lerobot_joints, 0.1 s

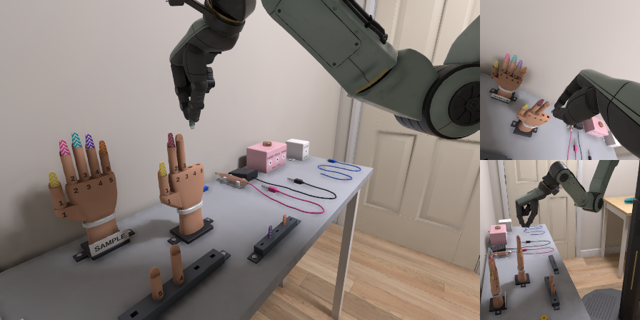R joints -77 32 98 -34 -97 38, 328 604 289, 12 5 -99, 90 42 13, 0, tips 20 48 148, 23 64 150, 8 54 76, -13 51 67. Torso joints 740. Base. Camera -157 622 349, 92 -21 -32, -23 -97 -2
{"j1.pos": -77.3, "j2.pos": 32.2, "j3.pos": 97.6, "j4.pos": -34.3, "j5.pos": -97.3, "j6.pos": 37.8, "grip.pos": 0, "thumb_x.pos": 19.7, "thumb_y.pos": 47.9, "thumb_z.pos": 148.1, "index_x.pos": 22.9, "index_y.pos": 64.1, "index_z.pos": 149.8, "middle_x.pos": 7.9, "middle_y.pos": 53.9, "middle_z.pos": 76.0, "ring_x.pos": -13.5, "ring_y.pos": 51.4, "ring_z.pos": 67.4, "t1.pos": 740.3, "forward.pos": 0.0, "left.pos": 0.0, "turn_left.pos": 0.0}

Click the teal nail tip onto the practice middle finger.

{"j1.pos": -76.2, "j2.pos": 34.8, "j3.pos": 92.5, "j4.pos": -33.6, "j5.pos": -94.5, "j6.pos": 38.5, "grip.pos": 0, "thumb_x.pos": 21.4, "thumb_y.pos": 59.8, "thumb_z.pos": 144.1, "index_x.pos": 24.1, "index_y.pos": 53.6, "index_z.pos": 145.2, "middle_x.pos": 7.9, "middle_y.pos": 53.0, "middle_z.pos": 76.5, "ring_x.pos": -13.4, "ring_y.pos": 50.6, "ring_z.pos": 67.9, "t1.pos": 740.2, "forward.pos": 0.0, "left.pos": 0.0, "turn_left.pos": 0.0}
